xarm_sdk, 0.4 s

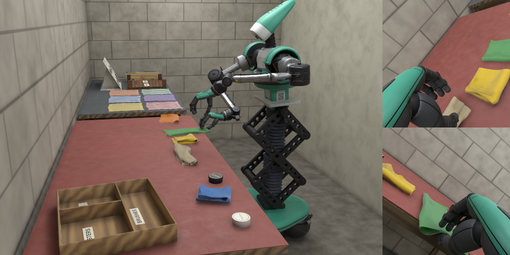R 432 45 15, 66 9 -74, 74 9 67, 9, tips 15 34 124, 21 57 126, 4 58 125, -12 58 122, -28 60 109. L 508 342 185, 16 -8 -98, -87 45 -18, 40, tips 15 -20 124, 21 -74 125, 4 -75 125, -13 -75 122, -28 -77 109. Base. Camera 847 2155 641, -15 -95 -28, -99 16 0
right.set_servo_cartesian([431.8, 45.1, 15.4, 138.0, -0.7, 97.3])
right.set_gripper_position(80)
right.move_thumb(15.4, 33.8, 124.3)
right.move_index(21.2, 57.5, 125.7)
right.move_middle(3.9, 58.3, 125.4)
right.move_ring(-12.4, 57.8, 122.0)
right.move_little(-27.7, 60.1, 109.1)
left.set_servo_cartesian([507.9, 342.2, 185.1, -169.6, 0.2, -117.3])
left.set_gripper_position(351)
left.move_thumb(15.1, -19.9, 123.9)
left.move_index(21.0, -74.3, 125.3)
left.move_middle(4.3, -74.7, 125.3)
left.move_ring(-12.8, -75.0, 121.8)
left.move_little(-27.8, -76.7, 109.4)
base.move(0.0, 0.0, 0.0)

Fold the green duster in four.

right.set_servo_cartesian([430.4, 45.4, 16.2, 138.0, -0.7, 97.3])
right.set_gripper_position(5)
right.move_thumb(15.5, 40.5, 124.4)
right.move_index(21.3, 47.1, 124.6)
right.move_middle(3.9, 49.8, 125.5)
right.move_ring(-12.4, 47.8, 121.1)
right.move_little(-27.9, 51.7, 109.1)
left.set_gripper_position(349)
left.move_thumb(15.2, -19.6, 123.9)
left.move_index(20.9, -75.0, 125.2)
left.move_middle(4.3, -74.8, 125.2)
left.move_ring(-12.8, -74.9, 121.8)
left.move_little(-27.8, -76.5, 109.4)
